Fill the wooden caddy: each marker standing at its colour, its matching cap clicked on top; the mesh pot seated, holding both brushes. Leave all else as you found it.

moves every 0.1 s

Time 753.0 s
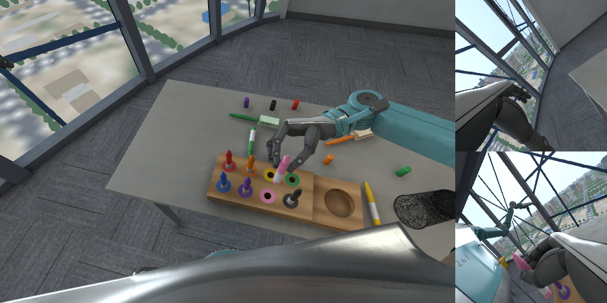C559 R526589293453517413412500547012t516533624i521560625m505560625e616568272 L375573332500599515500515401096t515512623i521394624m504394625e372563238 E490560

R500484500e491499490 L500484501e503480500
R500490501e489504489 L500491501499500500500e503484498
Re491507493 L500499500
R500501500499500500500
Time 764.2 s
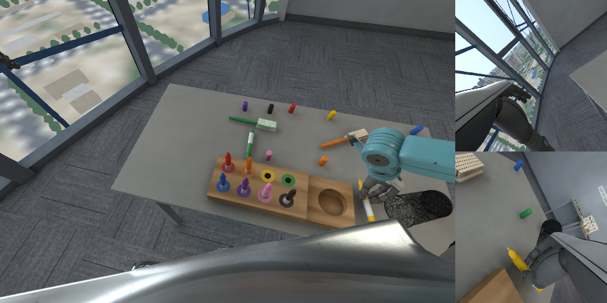C559 R600642294484595475599515495010t515534624i521559626m504558624e626556261 L375575334500599514500514401096t515512623i521394624m504394625e373564240 E490560

R486485513499490515500
R484488514499490516500
R484489515500489516500
R484489516501489516500
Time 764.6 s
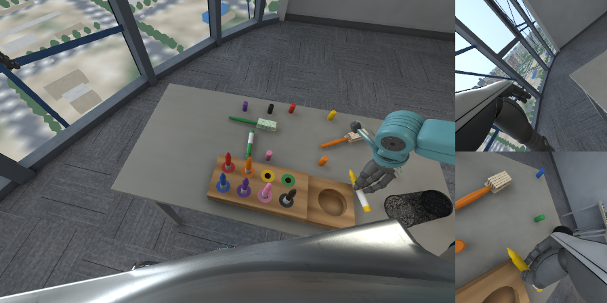C559 R593636299467590470592537510010t515534624i521559626m504558624e628550262 L375575334500599514500514401096t515512623i521394624m504394625e373564240 E490560

R484490515500489516500
R484490515500489516500
R484490515500490516500
R483489515500490516500
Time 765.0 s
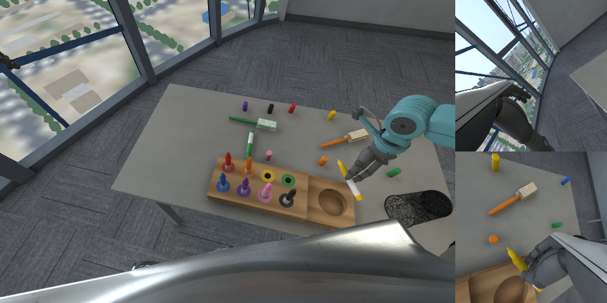C559 R585631306452580464579557524010t515534624i521559626m504558624e628549262 L375575334500599514500514401096t515512623i521394624m504394625e373564240 E490560

R483489515500489517500
R483490515501489517500
R483490515501489516500
R483490514501489516500
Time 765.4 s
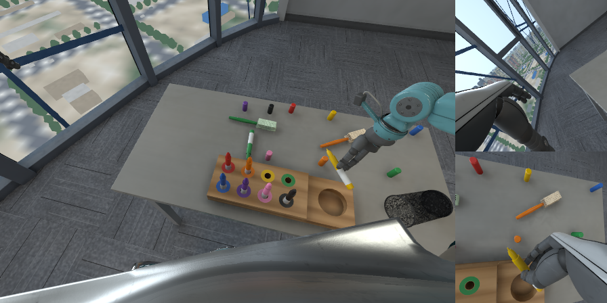C559 R577626312441567456558574535010t515534624i521559626m504558624e627551264 L375575334500599514500514401096t515512623i521394624m504394625e373564240 E490560

R482489513501490516500
R481489511502490516500
R480489509504490516500
R480489506505491516500
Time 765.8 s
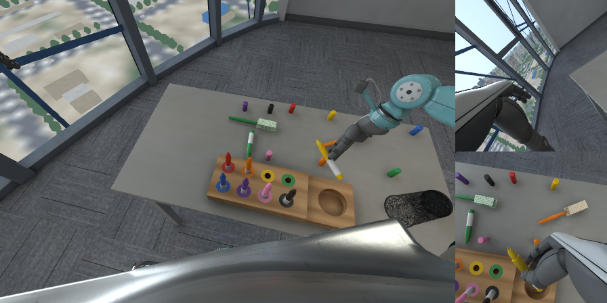C559 R569621316434554448533583545010t515534624i521559626m504558624e625556266 L375575334500599514500514401096t515512623i521394624m504394625e373564240 E490560

R479489503505491516500
R478488501507492516500
R477488499508493517500e501500498
R477488496508493516500
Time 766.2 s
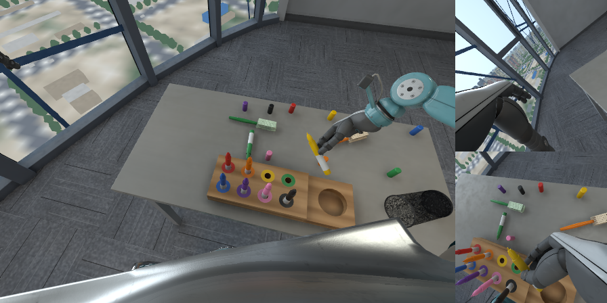C559 R559615317429543444506583556010t515534624i521559626m504558624e624557266 L375575334500599514500514401096t515512623i521394624m504394625e373564240 E490560

R477488495508493516500
R477488495509494516500
R477488495510495516500t503510497
R476487494511496515500
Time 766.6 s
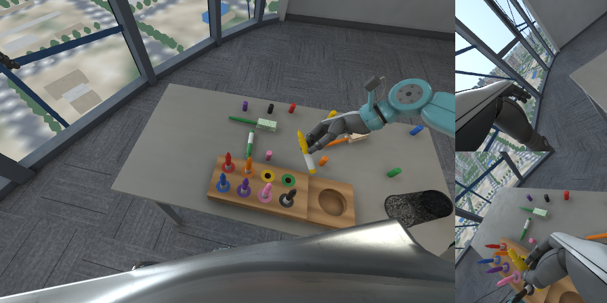C559 R549610315425534443482573566010t515534624i521559626m504558624e625558264 L375575334500599514500514401096t515512623i521394624m504394625e373564240 E490560

R474486493513498513500
R474485493515502510500
R475486493516504508500
R477490493517505508500
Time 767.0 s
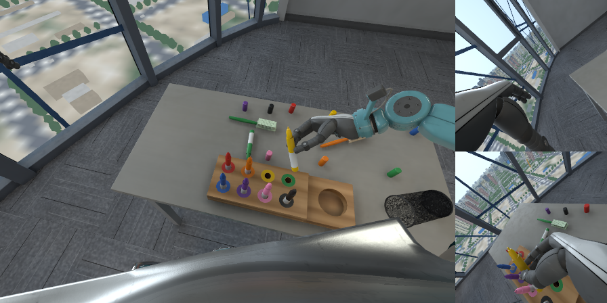C559 R538603312420533450473554580010t515534624i521559626m504558624e626557260 L375575334500599514500514401096t515512623i521394624m504394625e373564240 E490560

R481498494517505508500
R486506495517505508500
R491514496517505508500
R495522497517505508500
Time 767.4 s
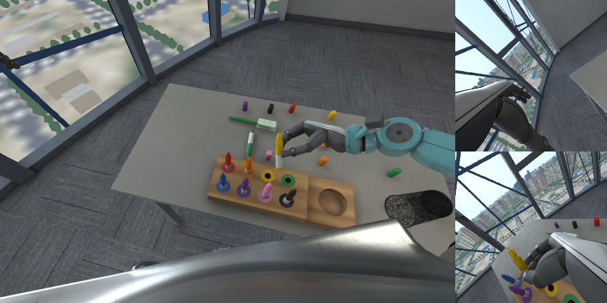C559 R532605311413534465474529592010t515534624i521559626m504558624e626562253 L375575334500599514500514401096t515512623i521394624m504394625e373564240 E490560

R498528498517505508500
R500530498516504508500
R501528498513504506500
R500525499509503503500
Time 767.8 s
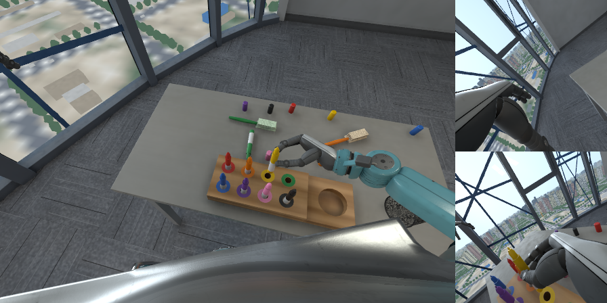C559 R531617310407531479479505598010t515534624i521559626m504558624e615582237 L375575334500599514500514401096t515512623i521394624m504394625e373564240 E490560

R500518499505501501500
R500509500
hold
hold
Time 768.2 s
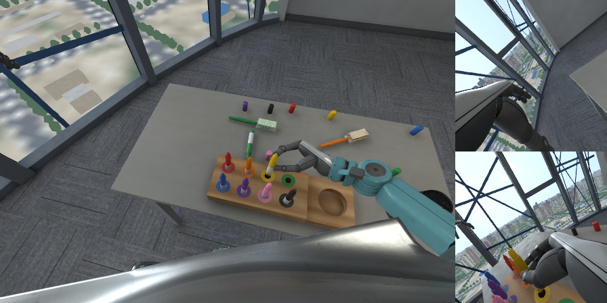C559 R531622310407531481480500598010t515534624i521559626m504558624e610587234 L375575334500599514500514401096t515512623i521394624m504394625e373564240 E490560

hold
R500502500498500501500
R501504500497500503500
R501505500497500502500
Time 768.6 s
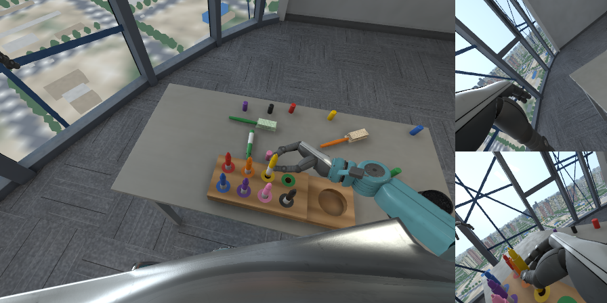C559 R531623310406528480480502598010t515534624i521559626m504558624e609588234 L375575334500599514500514401096t515512623i521394624m504394625e373564240 E490560

R500505500
R500507500
R500508500
R500506500
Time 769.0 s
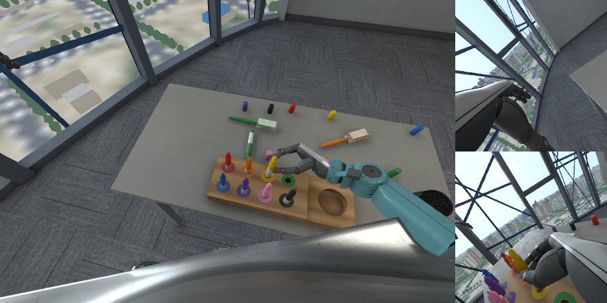C559 R531626310406528480480503598010t515534624i521559626m504558624e608589234 L375575334500599514500514401096t515512623i521394624m504394625e373564240 E490560

hold
hold
hold
R500507500
R500514500
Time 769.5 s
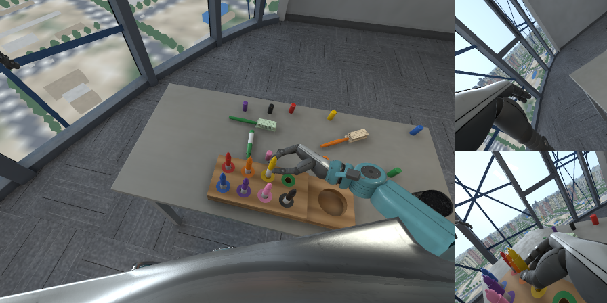C559 R531627310406528480480503598010t515534624i521559626m504558624e607590234 L375575334500599514500514401096t515512623i521394624m504394625e373564240 E490560

R500515500
R500512500t501507498i500493498
R500508499t500503500i500498500m500499500e497502502
R500504500t500499500i500501500m500501500e499500502
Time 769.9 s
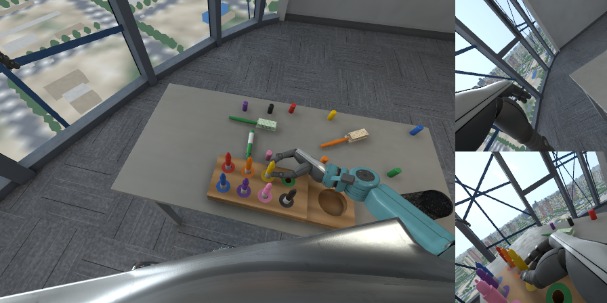C559 R531632310406528480480503598010t515534624i521560626m504558624e604592234 L375575334500599514500514401096t515512623i521394624m504394625e373564240 E490560

Rt500499500i500501500m500502500e500500501
R500501500t500498500i500502500m500503500
Rt500498500i500502500m500503500
Rt500495499i500506499m500506500
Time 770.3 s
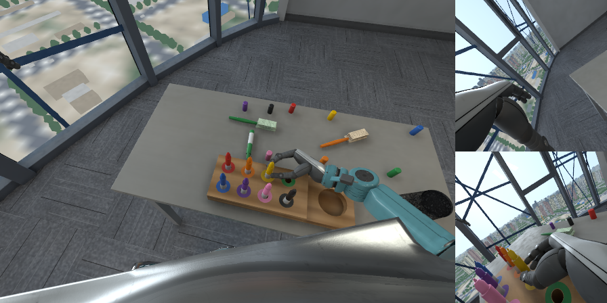C559 R531633310406528480480503598015t515531624i521562626m504561624e604593235 L375575334500599514500514401096t515512623i521394624m504394625e373564240 E490560

Rt500493500i500508500m500508501
hold
Ri500503500
R501498500m500502500
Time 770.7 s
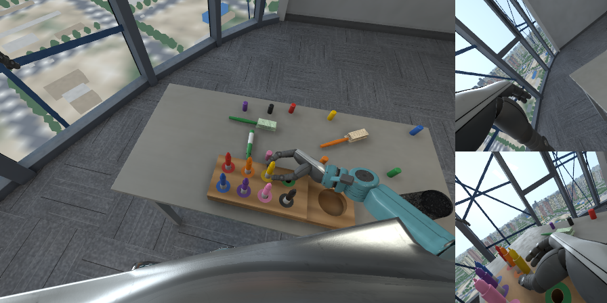C559 R531633310406528480480503598029t515525624i521569626m504569625e604593235 L375575334500599514500514401096t515512623i521394624m504394625e373564240 E490560

R506490502502499499500t501497500i500502500m500503500
R511481503503498498500i500502500
R512480503506495494500t500498500
R509483503509492491500
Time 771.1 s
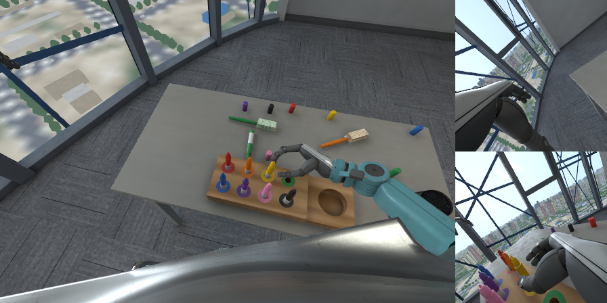C559 R535627311408533478476499597034t515522624i521571626m504571625e609588236 L375575334500599514500514401096t515512623i521394624m504394625e373564240 E490560

R507485503512491489500
R505487504512490489500
R501491506512490489500e512487518
R497495508512490489500
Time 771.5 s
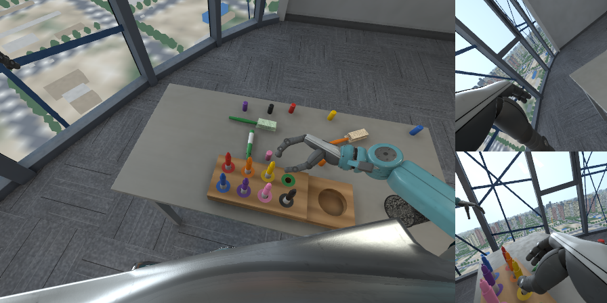C559 R537622313419552473462488592034t515522624i521571626m504572625e615583242 L375575334500599514500514401096t515512623i521394624m504394625e373564240 E490560

R494500509512491489500
R491502510512491489500
R489503511512491489500
R489504512512490488500
